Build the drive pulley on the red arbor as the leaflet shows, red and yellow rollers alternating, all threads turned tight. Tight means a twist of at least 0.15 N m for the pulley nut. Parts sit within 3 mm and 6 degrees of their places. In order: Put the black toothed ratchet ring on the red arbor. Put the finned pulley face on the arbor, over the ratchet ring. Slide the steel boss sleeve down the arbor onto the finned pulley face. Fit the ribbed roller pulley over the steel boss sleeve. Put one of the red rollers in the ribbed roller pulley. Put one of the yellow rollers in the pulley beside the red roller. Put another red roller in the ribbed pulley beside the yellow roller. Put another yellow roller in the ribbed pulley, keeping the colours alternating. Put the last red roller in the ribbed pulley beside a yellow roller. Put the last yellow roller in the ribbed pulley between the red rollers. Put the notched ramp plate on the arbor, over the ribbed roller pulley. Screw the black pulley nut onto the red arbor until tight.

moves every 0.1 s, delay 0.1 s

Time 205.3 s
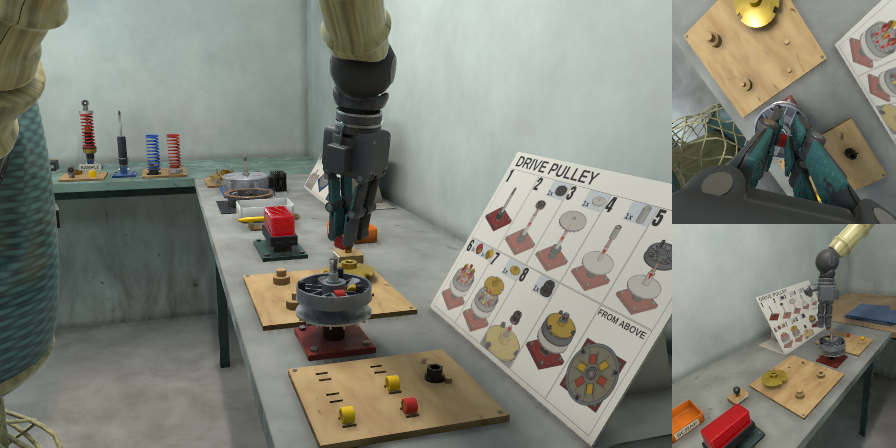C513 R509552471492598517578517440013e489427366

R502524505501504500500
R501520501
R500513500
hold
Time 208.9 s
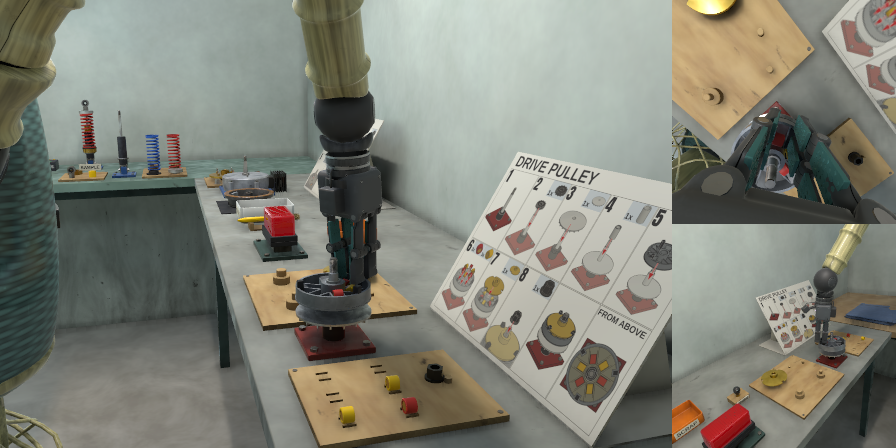C513 R510567471506600507574500432016e486417393

hold
hold
hold
hold
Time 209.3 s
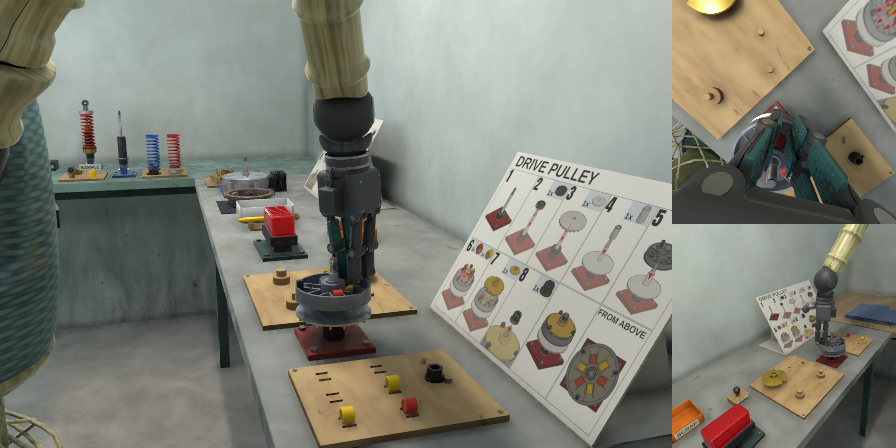C513 R510567471506600507574500432016e486417393

hold
hold
hold
hold
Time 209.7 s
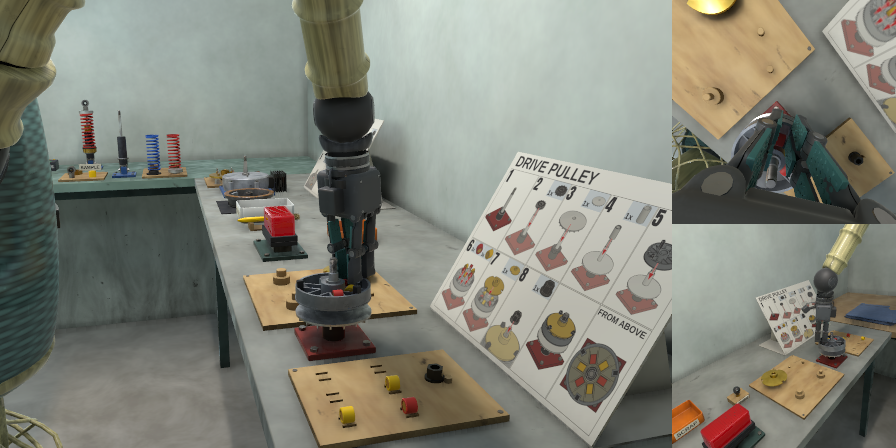C513 R510567471506600507574500432016e486417393

hold
R500494501
R500487500
R500478498500498500500e493497478
R501473494500496500500e493499468
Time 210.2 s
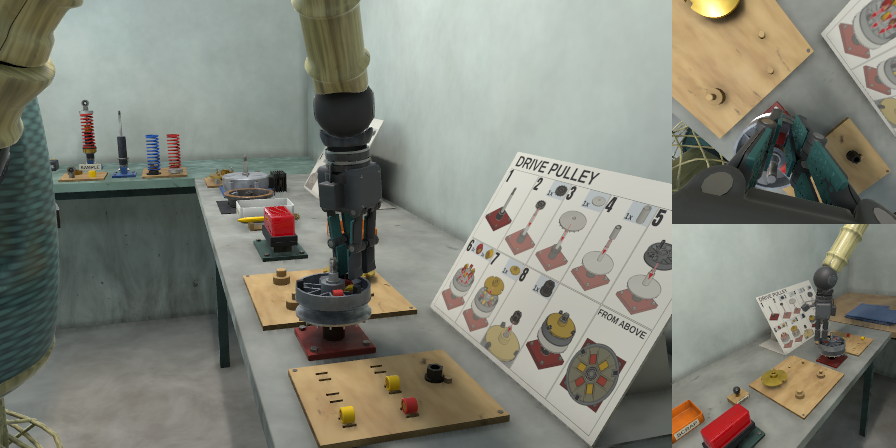C513 R510563471506600507574500433016e484416388

R503475485500490500500e495504458
R505483476500484500513e499512449
R508498465500477501500e505524442
R510511458499472501500e510533439
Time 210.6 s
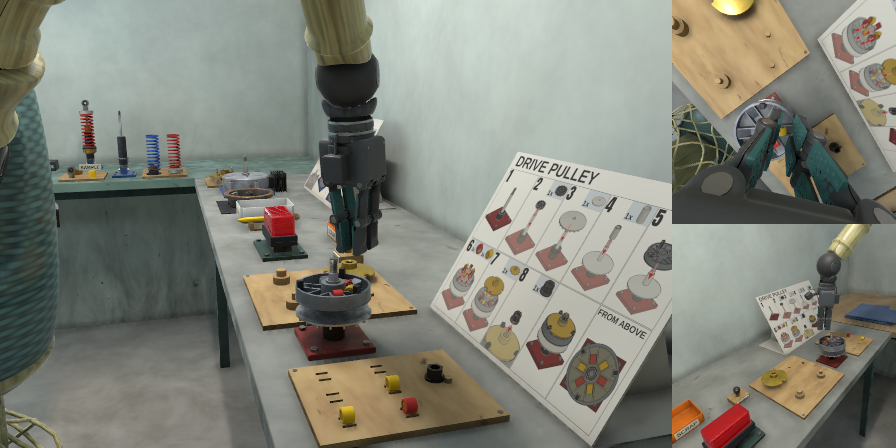C513 R513554461504600509588500453027e483421366

R510520455499470500500e510538441
R509524456499470500500e508538446
R508529458499471500500e507539452
R508532461499473500500e506537460
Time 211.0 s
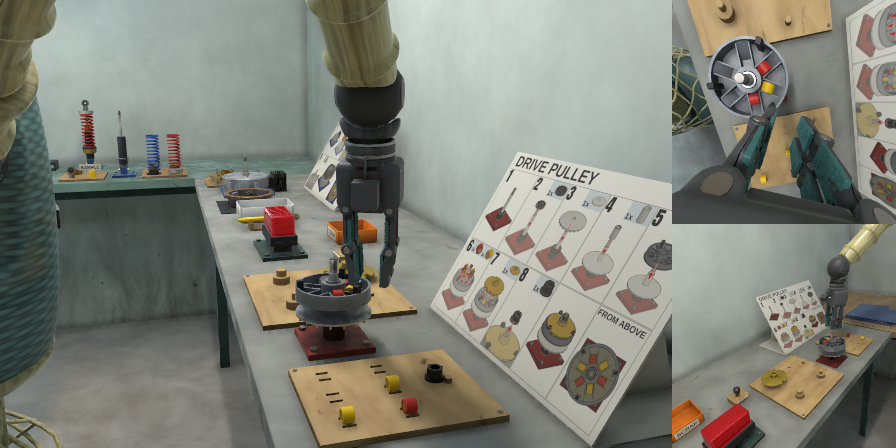C513 R517564442500600509600500496029e488439342

R508532467499477500500e505532469
R506528473499482500500
R504520481499487500500
R502512488500492500500
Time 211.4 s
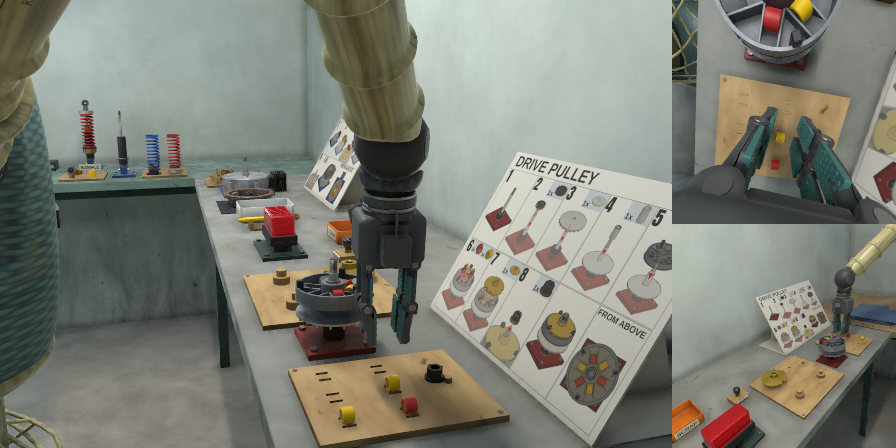C513 R520575431498600509597500522029e489451331

R501505495
hold
R500500500499500499500
hold
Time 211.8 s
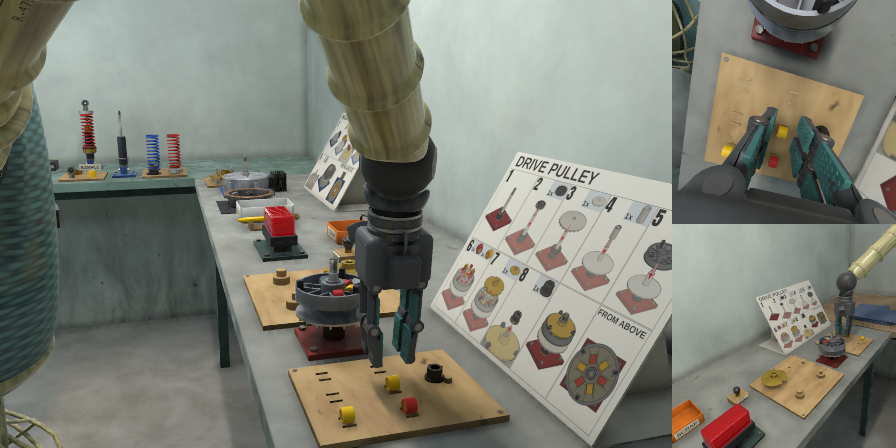C513 R521577429498600509596500527029e489452330

hold
hold
hold
R500502501
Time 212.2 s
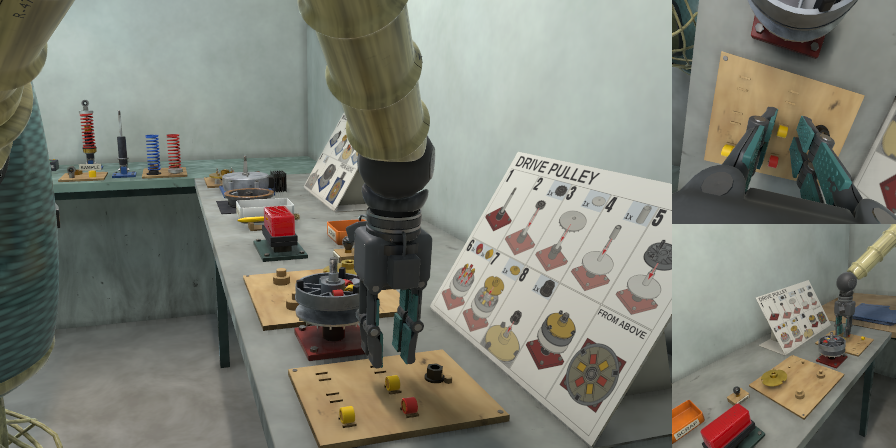C513 R521577429498600509596499527029e489452330

R500504501
R501507501
R501510501
R501511500500499500500e507507502
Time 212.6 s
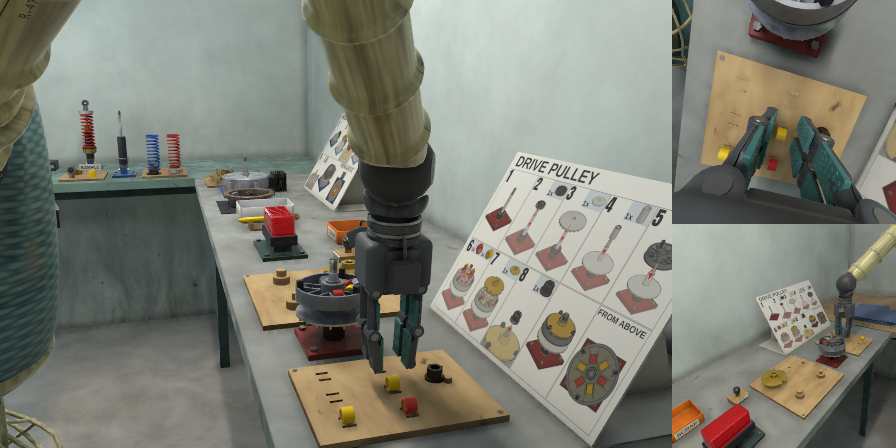C513 R521580429498600509596500527029e491452332

R501510500
R500508500
R499505501
hold
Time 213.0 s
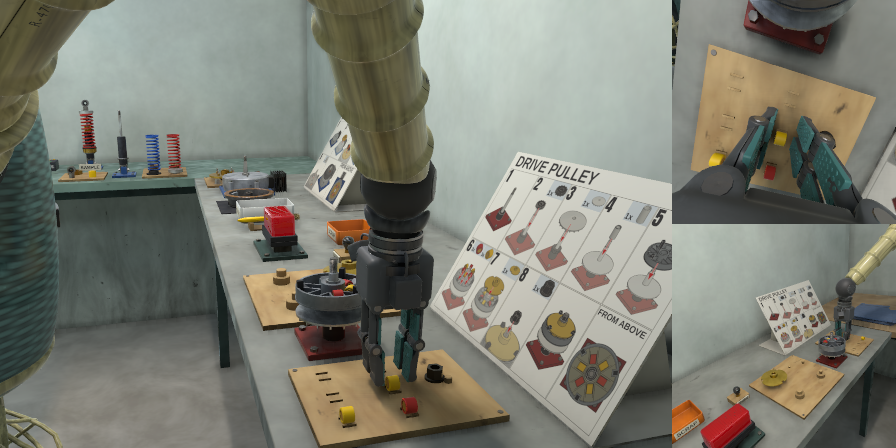C513 R521584429498600509596500528029e493454333

hold
R500500499500500500479
hold
hold
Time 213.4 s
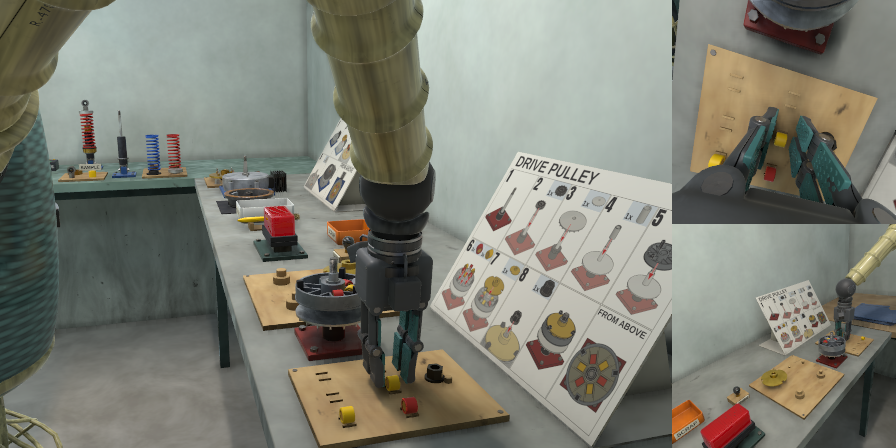C513 R521584429498600509596500528013e493454333

hold
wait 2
R500496501
R500491501
R499483503
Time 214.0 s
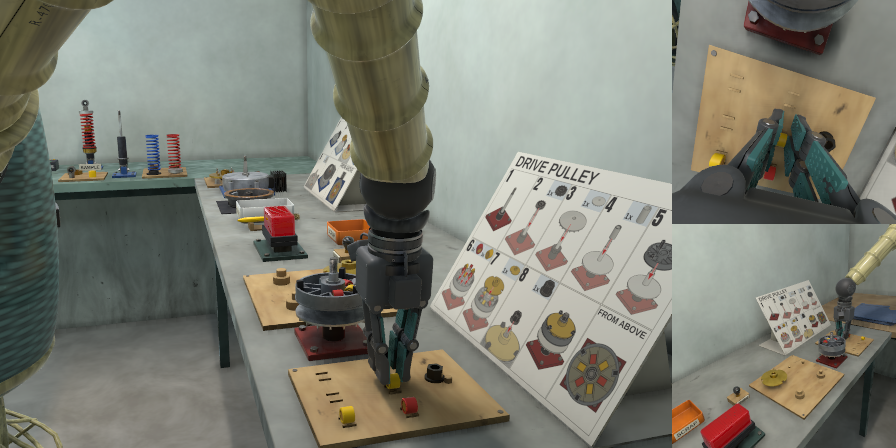C513 R521581429498600509596499528013e492453332

R497477507e491492496
R494472514500501499500e491488501
R491468521501501498500e491482507
R489466528501500497500e493477515
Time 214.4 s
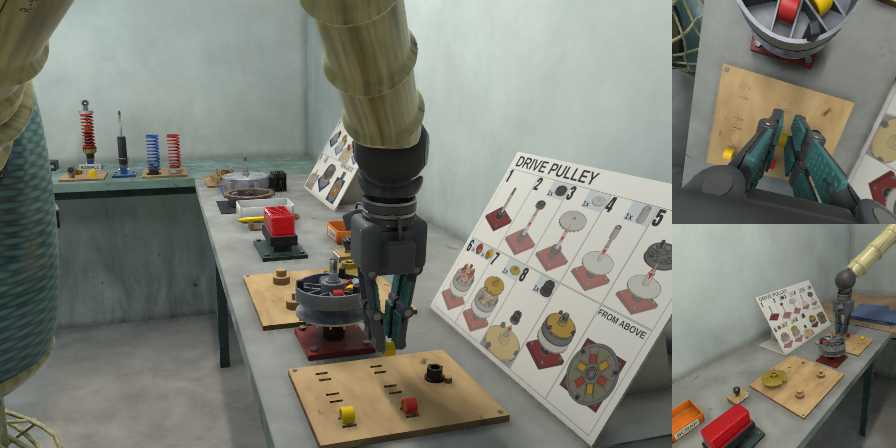C513 R519571434500600509596497527013e488448333

R487467533501501497500e496475521
R486470535501501496500e496474525
R485472537502501496500e496474528
R484474539502501496500e496474531
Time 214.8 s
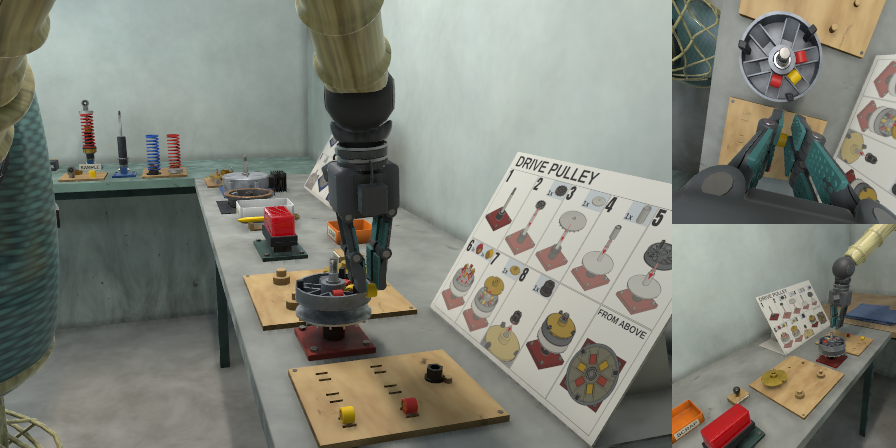C513 R512557449506599510596491526013e486436344

R484477540502501496500e497475535
R484484541502501496500e498476539
R484491540502501496500e499478543
R487503534501500497500
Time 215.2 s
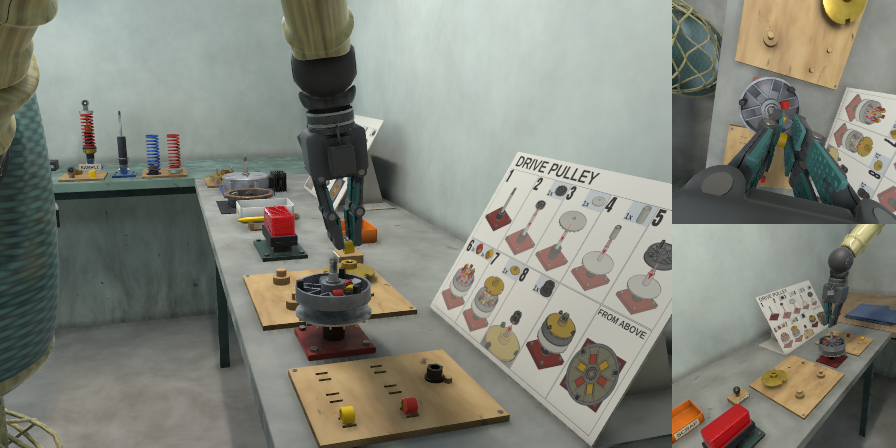C513 R505550466513599512596485524013e485424362

R490514526501500498500
R494521516
R497524507501500499500
R499519501
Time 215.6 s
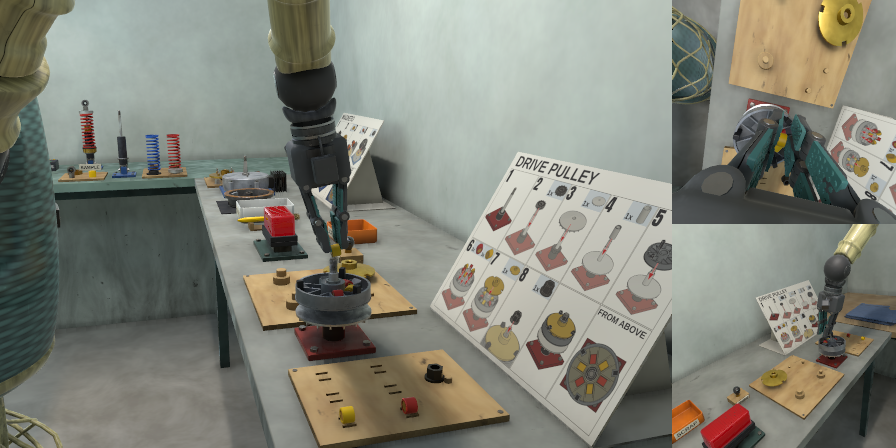C513 R501558474515598512596483524013e487421378

R500513500
hold
hold
R500500500
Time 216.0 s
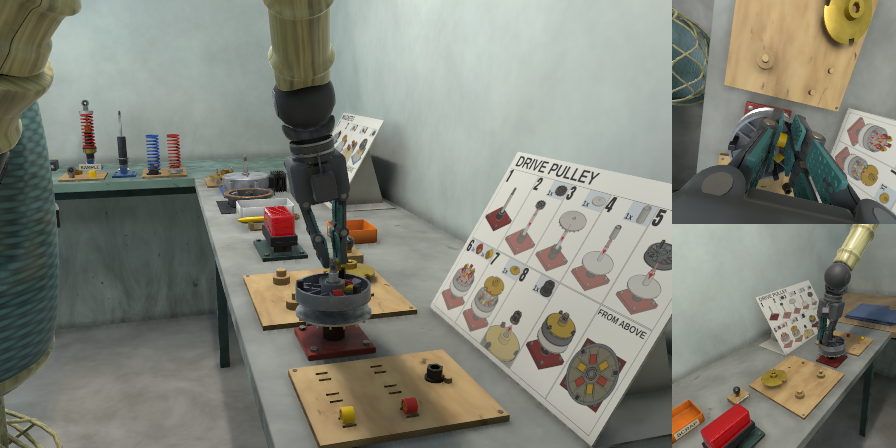C513 R501561474515598513596482523013e488421381

hold
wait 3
R498502500e502502500
R496505500
R495507500
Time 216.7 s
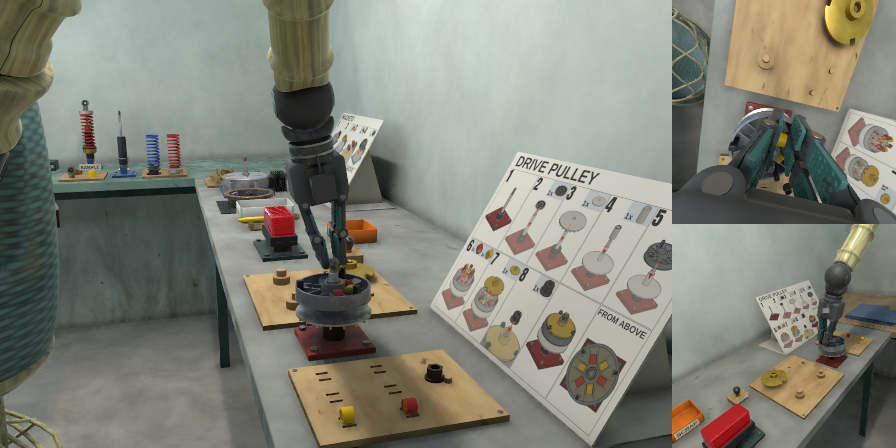C513 R500563474515598513596482523013e489421381

R495507500
R496506499
R497505499
R498504500
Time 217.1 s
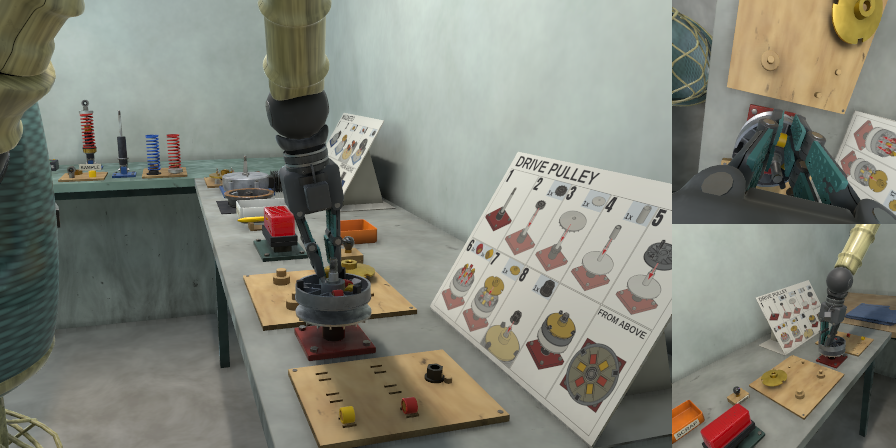C513 R499565474515598513596482523013e489421384

R498503500
R500503500499500505500
R502504500498500510500
R504503500498499512500
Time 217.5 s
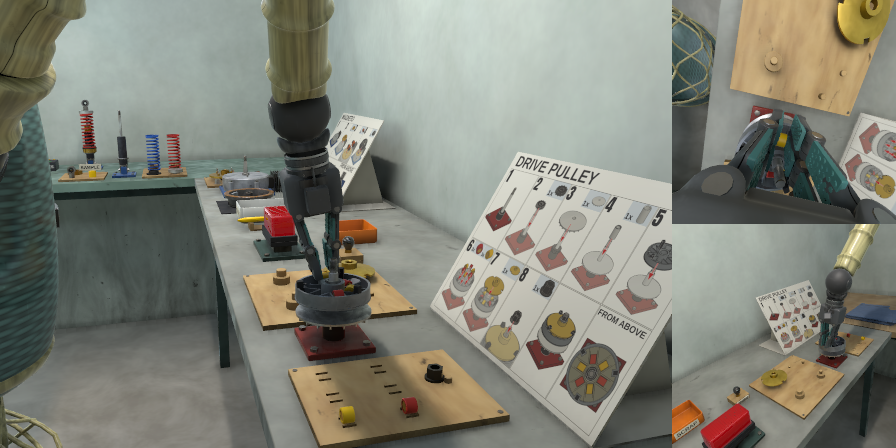C513 R499566474508599511597490524013e493425382

R502502500498498511500
hold
R500501501
hold
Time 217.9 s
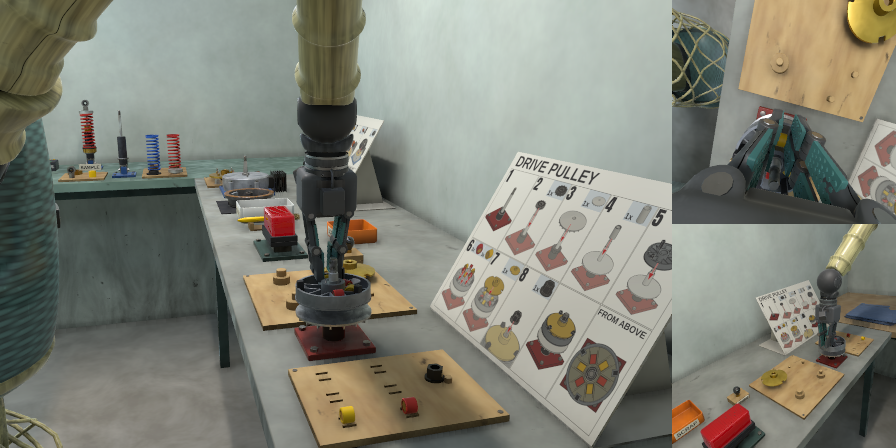C513 R499567474498600509597500525013e498431378

hold
hold
hold
hold
